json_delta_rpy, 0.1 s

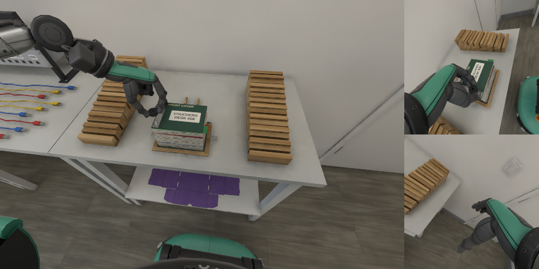R 403 -404 258, 1 1 -100, 100 0 1, 96, tips 15 -12 123, 21 106 124, 4 106 125, -13 107 122, -28 104 102. L 428 188 158, -18 -12 -98, -70 71 4, 18, tips 14 -31 124, 24 -62 125, 6 -64 124, -10 -43 56, -22 -42 51. Base. Head 8 45. Camera 143 11 463, 59 10 -80, 14 -99 -2

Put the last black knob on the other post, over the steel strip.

{"left": {"position": {"x": -0.2, "y": 0.0, "z": -4.1}, "grip": 0.03}}
